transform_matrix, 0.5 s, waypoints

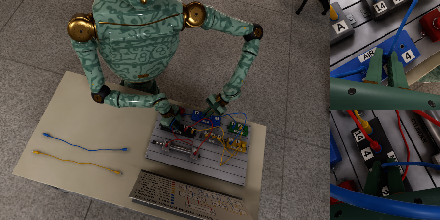R 419 133 879, 38 44 -82, 74 -67 -2, 10. L 385 289 879, 20 -56 -80, -94 -33 0, 10. Base. Camera 830 -143 2083, -39 17 -90, 23 97 9
right matrix: 0.557 0.740 0.377 0.419 0.598 -0.672 0.436 0.133 0.576 -0.017 -0.817 0.879; gripper: 0.010
left matrix: 0.266 -0.942 0.203 0.385 -0.758 -0.334 -0.560 0.289 0.595 -0.005 -0.803 0.879; gripper: 0.010
base: 0.000 0.000 0.000

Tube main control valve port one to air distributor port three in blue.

right matrix: 0.561 0.738 0.375 0.419 0.604 -0.674 0.424 0.133 0.566 -0.012 -0.824 0.879; gripper: 0.000
left matrix: 0.265 -0.942 0.206 0.388 -0.756 -0.336 -0.562 0.290 0.599 -0.007 -0.801 0.877; gripper: 0.001
base: 0.000 0.000 0.001
